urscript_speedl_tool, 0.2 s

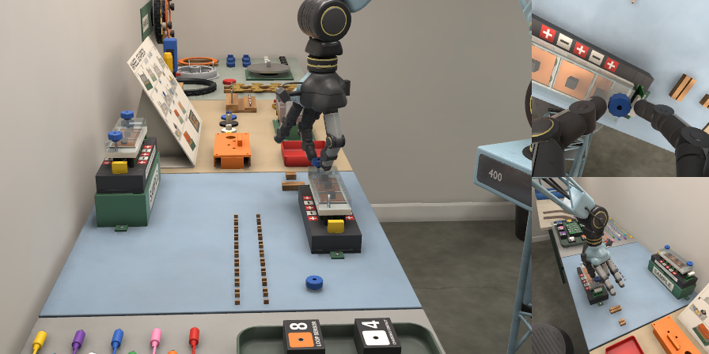R 111 436 1300, 0 100 0, -45 0 89, 32, tips 0 -29 176, 30 120 161, 0 26 178, -30 124 157. Camera 558, 0 35 94, 100 0 0

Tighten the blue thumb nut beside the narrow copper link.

speedl(in_tool([0.004, 0.000, -0.001, 0.00, 0.00, -1.51]), a=5)
rq_move(202)
set_thumb([0.000, 0.000, 0.000])
set_index([0.000, 0.006, 0.001])
set_middle([0.000, 0.000, 0.000])
set_ring([0.000, 0.000, 0.000])
